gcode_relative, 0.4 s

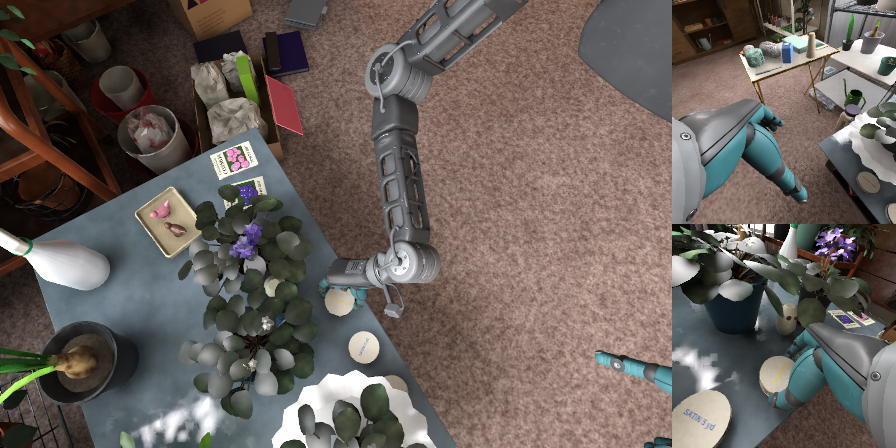R 566 -217 28, 32 11 -94, 31 -95 0, 38, tips 14 10 124, 15 82 125, 6 45 63, -10 43 56. L 468 170 330, 27 -30 -91, -47 -87 14, 96, tips 15 12 123, 21 -106 124, 4 -106 125, -13 -107 122. Base. Camera 660 -130 857, -25 -23 -94, -65 76 -2

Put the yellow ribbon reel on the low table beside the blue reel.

T1 G91 G1 X7.2 Y4.4 Z-12.0 A-0.1 B0.2 C0.5 S23.0
T1 M100 (thumb) 1.6 -0.8 0.7
